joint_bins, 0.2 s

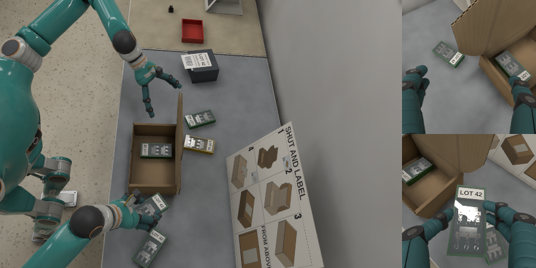R joints 64 96 -7 117 -82 68 -89, 540 -272 131, 54 38 -75, 67 -73 12, 46, tips 0 -32 145, 12 30 147, -12 32 147. L joints 137 80 -85 117 -93 60 -54, 579 123 136, 56 -32 -77, -58 -81 -8, 126, tips 0 75 145, 12 -74 146, -12 -74 146. Torso joints 329. Base. Camera 559 -571 1045, 13 52 -85, 99 -4 13

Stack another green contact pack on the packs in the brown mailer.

155 123 112 147 105 142 176 63 128 128 128 128 128 128 128 128 128 116 134 131 111 150 113 77 255 128 128 128 128 128 128 128 128 128 128 128 128 128
